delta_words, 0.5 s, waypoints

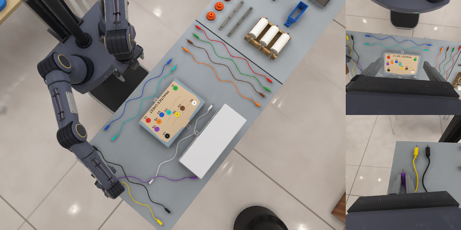R -397 1255 -99, -58 74 33, 50 0 87, 11. L -171 890 330, 0 100 1, 63 -1 78, 110. Base. Camera 2131, -1 99 15, 100 1 0

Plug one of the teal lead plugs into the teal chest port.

R right 1 up 75 away 26 tipnear 4 cw 2 tipright 7 close 11 L right 35 down 66 away 24 tipaway 20 cw 19 tipleft 10 close 61 B500500500
